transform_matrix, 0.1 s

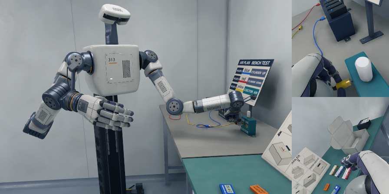R 588 -221 294, 22 93 -31, 97 -24 -3, 96, tips 15 -12 123, 21 106 124, 4 106 125, -13 107 122, -28 104 102. L 458 582 40, 13 25 -96, 86 -51 -1, 2, tips 18 -34 106, 18 -57 108, 7 -45 63, -11 -43 55, -22 -41 51. Base. Camera 1140 -496 442, -83 53 -18, 55 83 -4
right matrix: 0.103 0.969 0.224 0.588 0.289 -0.244 0.925 -0.221 0.952 -0.031 -0.306 0.294; gripper: 0.096; thumb: 0.015 -0.012 0.123; index: 0.021 0.106 0.124; middle: 0.004 0.106 0.125; ring: -0.013 0.107 0.122; little: -0.028 0.104 0.102
left matrix: 0.491 0.861 0.134 0.458 0.824 -0.509 0.250 0.582 0.284 -0.012 -0.959 0.040; gripper: 0.002; thumb: 0.018 -0.034 0.106; index: 0.018 -0.057 0.108; middle: 0.007 -0.045 0.063; ring: -0.011 -0.043 0.055; little: -0.022 -0.041 0.051
base: 0.000 0.000 0.000

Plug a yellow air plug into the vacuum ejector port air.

right matrix: 0.104 0.969 0.224 0.588 0.290 -0.244 0.925 -0.220 0.951 -0.031 -0.307 0.294
left matrix: 0.491 0.861 0.135 0.460 0.823 -0.509 0.251 0.584 0.285 -0.012 -0.959 0.040; gripper: 0.000; thumb: 0.020 -0.044 0.101; index: 0.020 -0.047 0.102; ring: -0.010 -0.044 0.055; little: -0.021 -0.041 0.051
